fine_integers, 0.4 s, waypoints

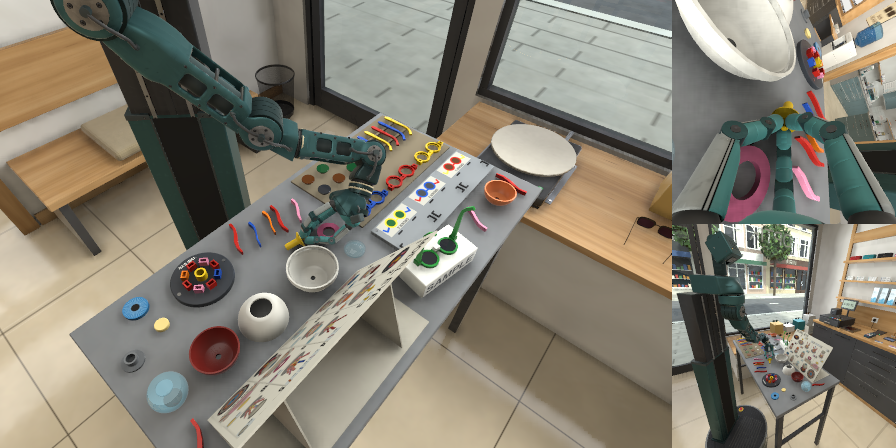R 192 312 25, 34 -84 -42, -74 -52 43, 5, tips 0 -10 152, 10 6 152, -10 6 152. Base. Camera 798 328 759, -65 6 -75, 8 100 1
19239,31168,2540,20066,-7150,9073,523,0,-1008,15224,962,556,15214,-1001,578,15237,0,0,0

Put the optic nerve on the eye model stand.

19299,31080,3524,20067,-7149,9074,0,0,-147,14782,-63,-1,14620,90,-38,14589,0,0,0
